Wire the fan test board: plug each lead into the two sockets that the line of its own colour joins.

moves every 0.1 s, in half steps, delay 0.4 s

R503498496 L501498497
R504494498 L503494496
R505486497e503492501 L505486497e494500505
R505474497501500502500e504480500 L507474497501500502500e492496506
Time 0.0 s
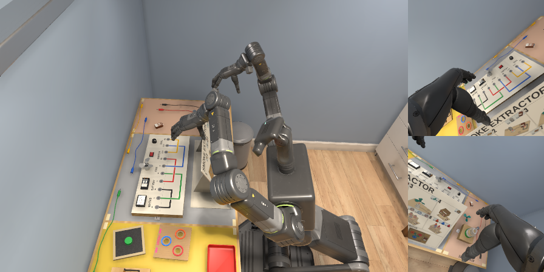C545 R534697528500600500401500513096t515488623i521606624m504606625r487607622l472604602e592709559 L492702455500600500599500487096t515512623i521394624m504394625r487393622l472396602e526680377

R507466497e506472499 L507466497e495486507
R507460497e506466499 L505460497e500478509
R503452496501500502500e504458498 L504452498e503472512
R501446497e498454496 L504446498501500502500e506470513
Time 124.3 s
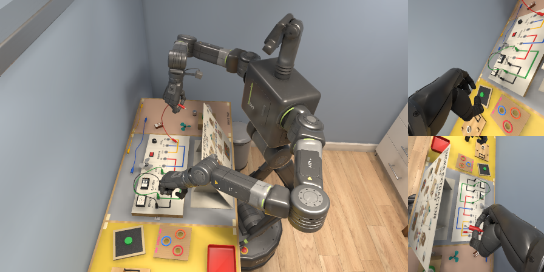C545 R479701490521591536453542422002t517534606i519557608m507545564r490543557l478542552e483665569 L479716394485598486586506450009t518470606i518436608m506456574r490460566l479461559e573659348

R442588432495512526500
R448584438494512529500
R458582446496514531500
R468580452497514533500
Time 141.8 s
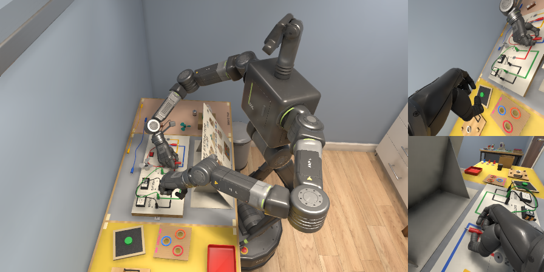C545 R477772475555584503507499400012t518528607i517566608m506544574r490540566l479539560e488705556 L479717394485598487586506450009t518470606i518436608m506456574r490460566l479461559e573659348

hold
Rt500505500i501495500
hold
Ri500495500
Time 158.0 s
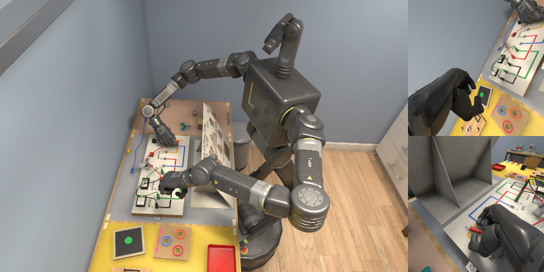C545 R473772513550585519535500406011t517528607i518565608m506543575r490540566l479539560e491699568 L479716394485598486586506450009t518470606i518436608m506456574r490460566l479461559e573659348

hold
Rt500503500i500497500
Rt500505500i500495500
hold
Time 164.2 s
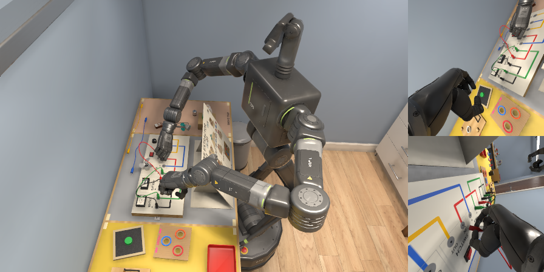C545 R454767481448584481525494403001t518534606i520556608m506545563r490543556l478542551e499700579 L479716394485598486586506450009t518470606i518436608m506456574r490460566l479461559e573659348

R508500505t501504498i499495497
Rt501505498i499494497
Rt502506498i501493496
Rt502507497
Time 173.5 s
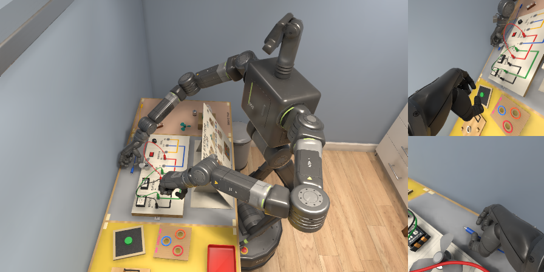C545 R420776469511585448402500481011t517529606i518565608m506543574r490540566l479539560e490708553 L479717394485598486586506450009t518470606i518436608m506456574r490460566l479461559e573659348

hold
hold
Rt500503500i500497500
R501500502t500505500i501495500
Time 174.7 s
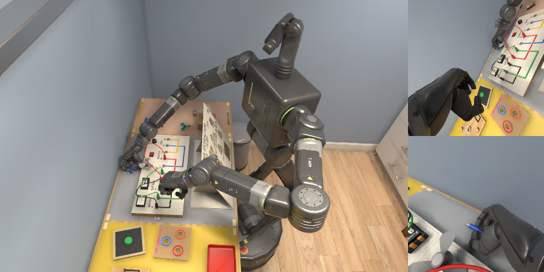C545 R420780468510585448402500481003t518533606i518558608m506543574r490540566l479539560e491710550 L479716394485598486586506450009t518470606i518436608m506456574r490460566l479461559e573659348

Rt500507498i501493497m500500497r500500497
Rm500500497r500500497l501501497
Rt501506498i501493497m500500497
Rm500500497r500500497
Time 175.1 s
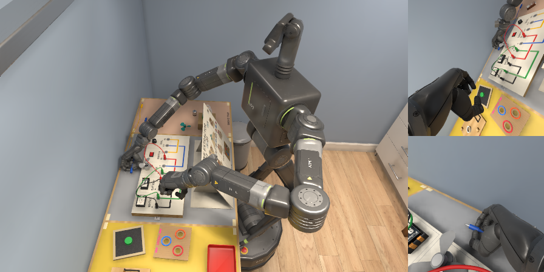C545 R420780468510585448402500481001t518534605i519557607m506543572r490540564l479539557e491710550 L479717394485598486586506450009t518470606i518436608m506456574r490460566l479461559e573659348

Ri501492497m500500497r500500497l500500498
R501494502
R502476503503500501500m500500497r500501497l500500498
R502452508504498500500t501505498i501494497m500500497l500501498
R501426516508494498500t501503499i501496498
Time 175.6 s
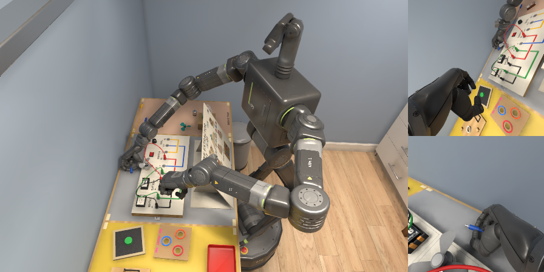C545 R420780468510585448402500481000t517535605i519557607m507544568r490540560l479540554e491710550 L479716394485598486586506450009t518470606i518436608m506456574r490460566l479461559e573659348

R503408524514492496500t501504498i501495497m500501498r499501499
R504394533518490496500l500501499
R505390542520488495500t500506497i501494496r499502499e480430540
R505386553523486495500i501493496e482424539
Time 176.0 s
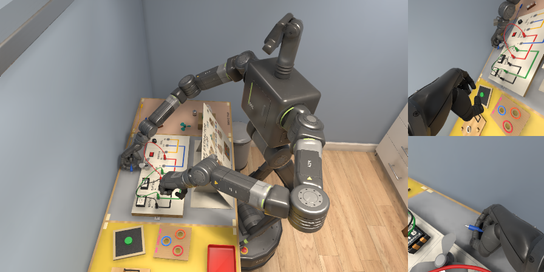C545 R420774469511586451402501480001t518535606i518557608m507544564r491541557l479541552e489706555 L479717394485598487586506450009t518470606i518436608m506456574r490460566l479461559e573659348

R508388566525484494500t501507497
R513394579525482494500
R517406588526480496500
R520416601526480496500
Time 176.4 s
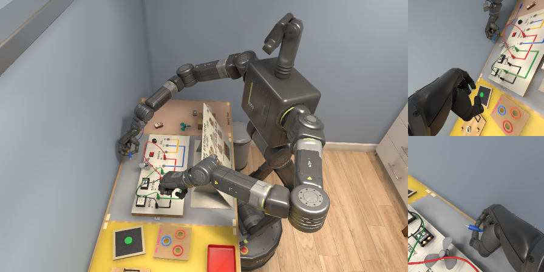C545 R421752478517592464404507473001t517535605i518557608m507545563r490542556l478542551e486692564 L479717394485598486586506450009t518470606i518436608m506456574r490460566l479461559e573659348

R522424608524482497500
R523434613522482498500
R524440615522482498500
R523446610518486498500
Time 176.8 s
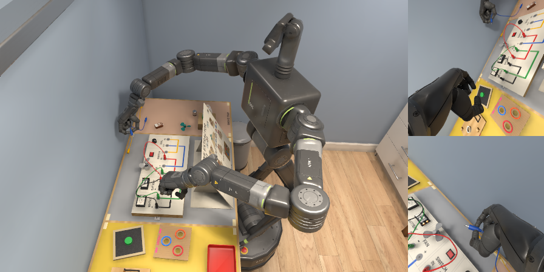C545 R424731496522596484408515464001t517535606i518557608m507545563r490543556l478542551e487680574 L479716394485598486586506450009t518470606i518436608m506456574r490460566l479461559e573659348

R521446607513488499500e540466550
R520448598511490498500t500505498i501494497
R518448587508492498500
R516446575t500502499i500497498
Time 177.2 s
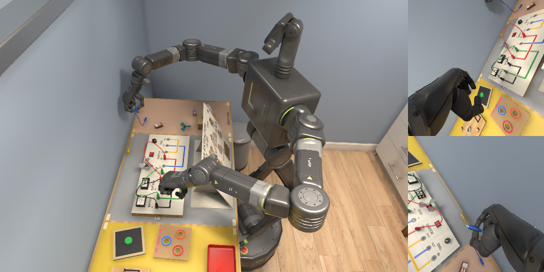C545 R428718521524597503413523456001t517535605i518557608m507545563r490543556l478542551e495673586 L479716395485598486586506450009t518470606i518436608m506456574r490460566l479461559e573659348

R513442560501498497500i501497498m500500501r500500501l500500501
R514440545498500497500m500500502
R517440534496502498500l501499502
R523438521493504497500
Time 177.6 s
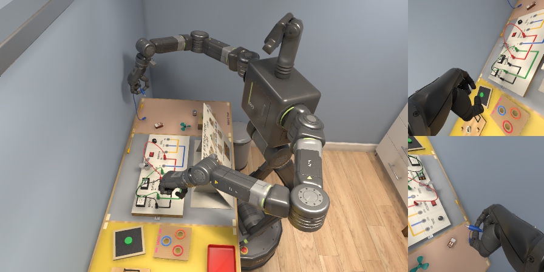C545 R432707541525596511417527452001t517535606i518557608m507545563r490543556l478542551e503667595 L479716395485598486586506450009t518470606i518436608m506456574r490460566l479461559e573659348

R527438509493504497500
R536438497493506497500
R544440487492506498500
R556440477491506496500
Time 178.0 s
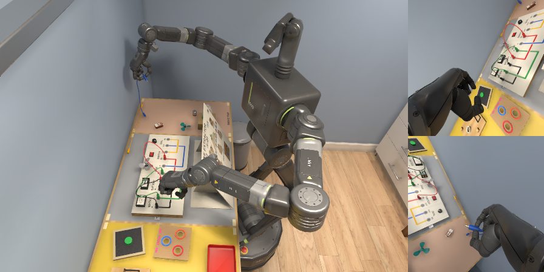C545 R435694551526596508417527452002t517535606i519557608m507545564r490543557l478541552e506665597 L479716395485598486586506450009t518470606i518436608m506456574r490460566l479461559e573659348

R566444469491508496500
R574448459493508497500
R578452452495508496500t501503499i500495497
R581460448495508496500m500500499l500500499
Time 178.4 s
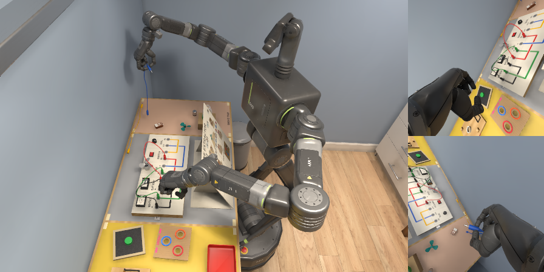C545 R443682549528596501415525453002t517535606i519557608m507545565r490543557l479541552e509662599 L479716395485598486586506450009t518470606i518436608m506456574r490460566l479461559e573659348

R580468444496508498500t501504498i501494497l500501499
R579478437498508497500t501505498i501493497r500500499e497484495
R574488433500506496500t501506497i501493496m500500499e483488487
R564502432502504496500t501507497r500501499e475492482
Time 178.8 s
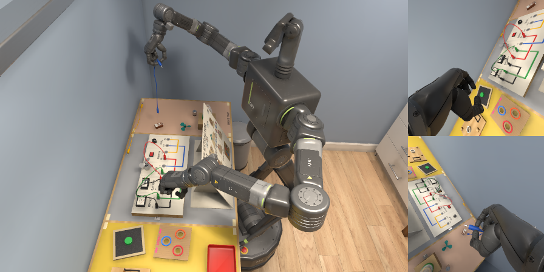C545 R459671540530595495413525457002t517535606i518557608m507545565r490543557l479541552e511661601 L479716395485598486586506450009t518470606i518436608m506456574r490460566l479461559e573659348

R554516431505504497500l500500499e470490478
R542526432506504499500e463490471
R532538431506502499500
R519552432507498500500
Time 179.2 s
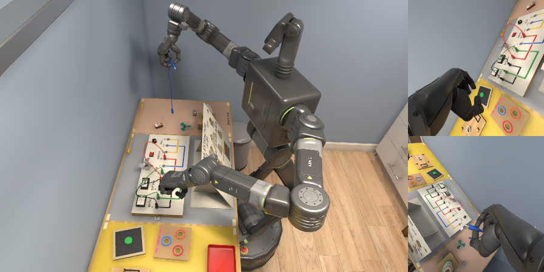C545 R475668527531595493411526462001t517535606i519557608m507545563r490542557l478542551e508659599 L479716395485598486586506450009t518470606i518436608m506456574r490460566l479461559e573659348

R510562433508496502500t501505498i501494497
R497572434510496505500t501503499i501496498
R486578436511494507500t501502499l501500501
R472586440512490509500m500500501r500499501
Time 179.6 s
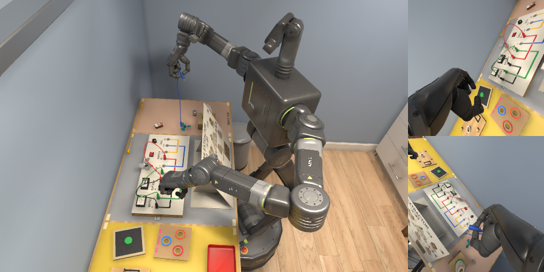C545 R483675513532595497411529465001t517535606i519557608m507545563r490543556l478542551e500658592 L479716395485598486586506450009t518470606i518436608m506456574r490460566l479461559e573659348

R461594440513488510500t501503499
R450598442514484515500t501504498i501495497e462536439
R441602447513482518500t500505498i501494497m500500499r500500499e469534439
R436604450515480521500t500506497i501493496r500501499
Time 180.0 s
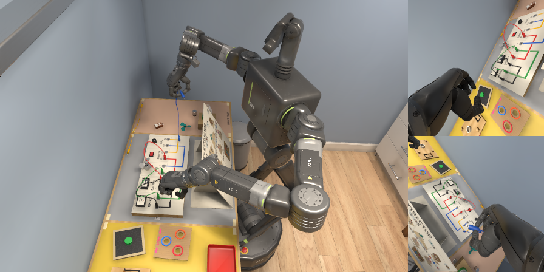C545 R482691499528596506411529464002t518534606i519557608m507545563r490543556l478542551e489662579 L479716394485598486586506450009t518470606i518436608m506456574r490460566l479461559e573659348

R435602455515478524500t500507497l500500499
R438598461513476525500t501507497
R447594467511476526500
R455590473511476529500e495536465
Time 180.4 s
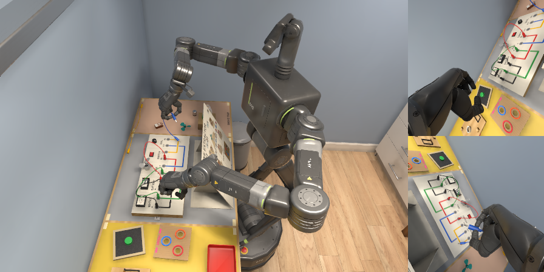C545 R470713487517597519414524456002t518534606i519557608m507545563r490543557l478542551e481670566 L479717394485598486586506450009t518470606i518436608m506456574r490460566l479461559e573659348

R466580479509476530500
R481570484508476528500
R495562491507478526500
R505552497504482526500
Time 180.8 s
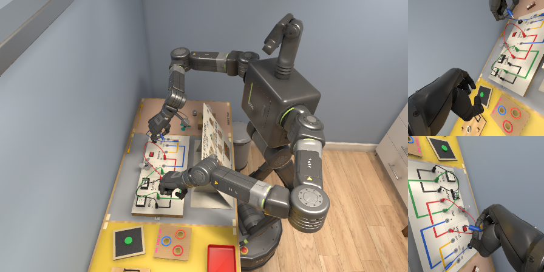C545 R457734478496595530419515443001t517535606i519557608m507545563r490543556l478542551e479679556 L479717394485598486586506450009t518470606i518436608m506456574r490460566l479461559e573659348

R513546502503484524500t501504498i501495497
R518540503503486520500t501502499i501497498
R520538502502488515500m500500501r500499501l500500501e506522499
R517538504500490512500m500500502e507520496
